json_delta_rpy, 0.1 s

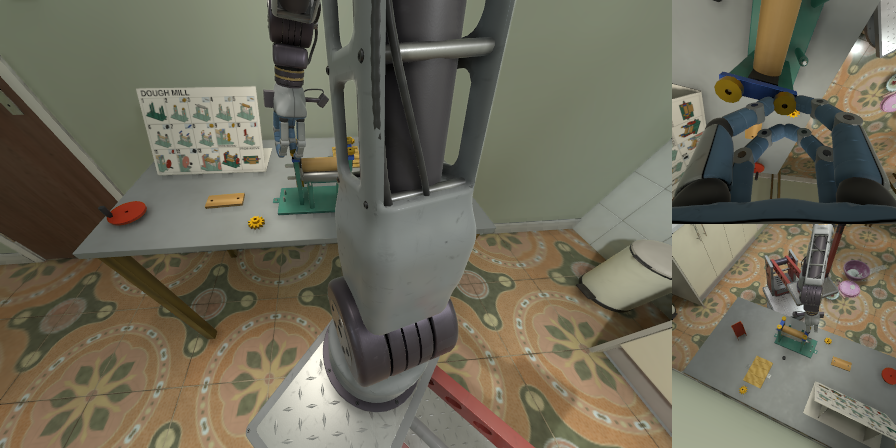R 714 -206 191, 8 16 -98, -88 48 0, 18, tips 18 -16 146, 18 18 146, -18 5 145, -18 -4 145. Base. Head -51 47. Camera 291 128 480, 43 -53 -73, -78 -62 0

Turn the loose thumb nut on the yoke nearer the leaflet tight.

{"arm": {"grip": 0.03}}
